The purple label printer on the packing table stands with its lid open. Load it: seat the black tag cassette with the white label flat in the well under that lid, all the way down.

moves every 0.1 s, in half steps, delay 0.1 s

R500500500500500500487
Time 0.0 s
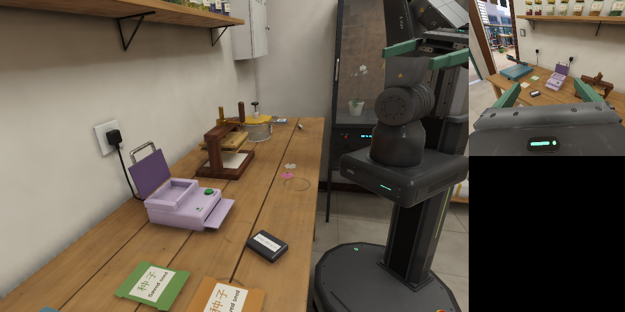C523 R582515379402514483481484597110e610445449

R492502498501504494500
R481506496502508489500
R469512494504512481500
R459516493507514474500
R451518492506514469500
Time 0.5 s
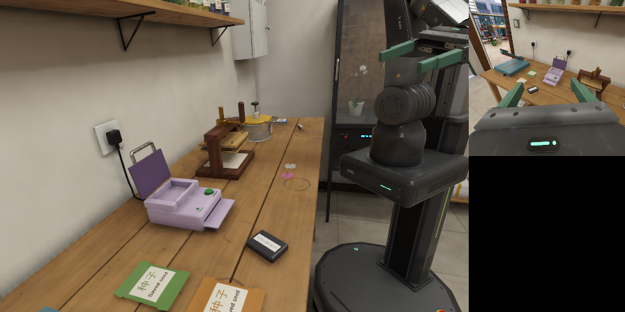C523 R577516378404525491486483598097e612446451

R445522489505514468500
R436528487505510465500
R428532483507504464500
R421538483505498465500
R415544480503492464500
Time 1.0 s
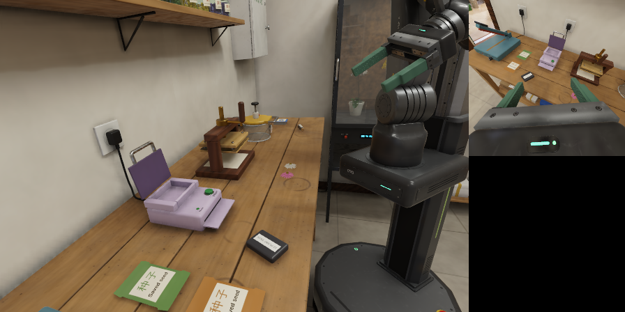C523 R560524375416554501489481598097e621445451

R412552480502486467500
R412556477500480471500
R416562475499474477500
R420566474497470481500
R427572474496466483500
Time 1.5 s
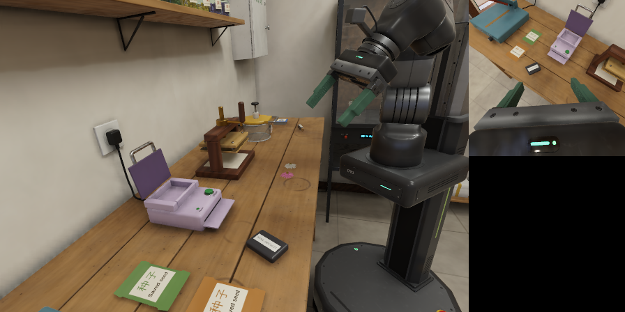C523 R537539369434575490469485594097e623444436

R432574473494466487500
R438578472492464491500
R444580470489464495500
R457568476489470498500
R474548483492478498500e446516462
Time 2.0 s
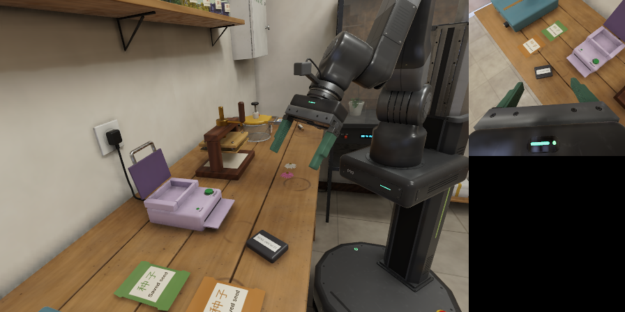C523 R520559362448579466440495580097e605446417

R483534489494484502500e467514469
R485530488493488504500e465514473
R485530488495488503500
R482538488494484502500
R478554481489480505500
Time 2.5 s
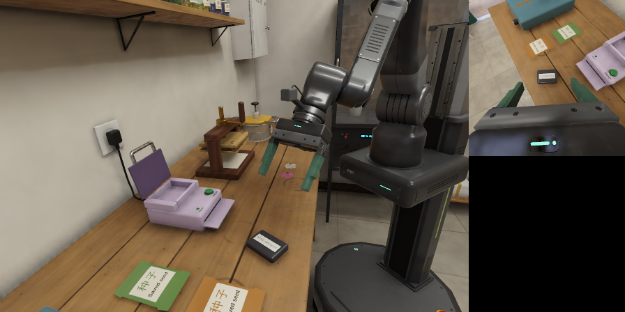C523 R515569358453575454429499571097e592450408

R477560477488478508500
R481550479489482509500
R488532489493488507500
R496514498
hold
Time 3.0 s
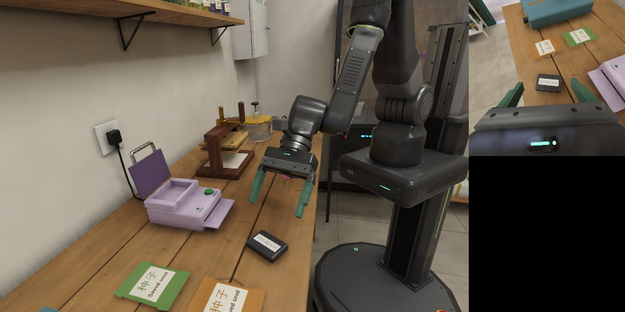C523 R509581353457568441419500559097e575459400

R503498501
hold
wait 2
R503496501
hold
hold
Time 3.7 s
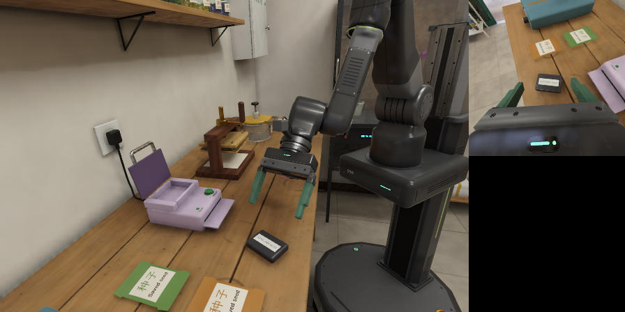C523 R510581353457568441419499559097e574459399

hold
R496516493
R487534484500498500500
R484548480499498498500
R486552483497498499500
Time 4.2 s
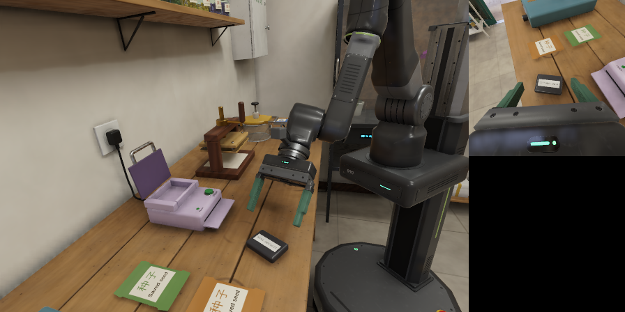C523 R508586351457568441419500558097e571462397

R491548489
R497540495
R499528498
R500520500
hold
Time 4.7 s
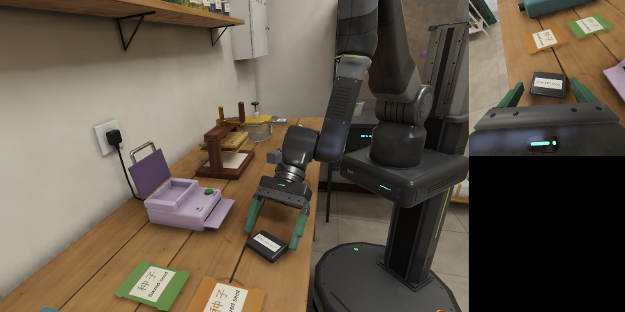C523 R506597348458568440419500558097e562471389

hold
hold
R501500502500500500460
R501500502500500500460
R501498502500500500460
hold
